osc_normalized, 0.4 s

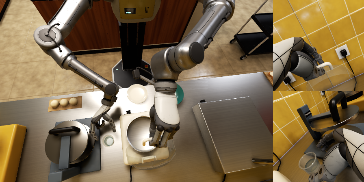R 806 -261 87, 82 22 -52, 26 -97 0, 75, tips 11 5 134, 25 97 136, 6 97 135, -11 43 71. L 882 -70 361, 48 -22 -85, -87 0 -50, 5, tips 17 -43 134, 26 -65 135, 7 -62 135, -11 -44 66. Camera 913 -144 778, -43 10 -90, 15 99 4

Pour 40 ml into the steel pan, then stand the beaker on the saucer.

[0.171, 0.048, -0.157, 0.000, 0.000, 0.000, -0.31, 0.001, 0.019, 0.000, -0.002, -0.015, 0.000, 0.000, -0.016, 0.000, 0.000, 0.000, 0.000, 0.000, 0.001, 0.000, 0.000, 0.000, 0.000, 1.00, 0.000, 0.000, 0.000, 0.000, 0.000, 0.000, 0.000, 0.000, 0.000, 0.000, 0.000, 0.000]
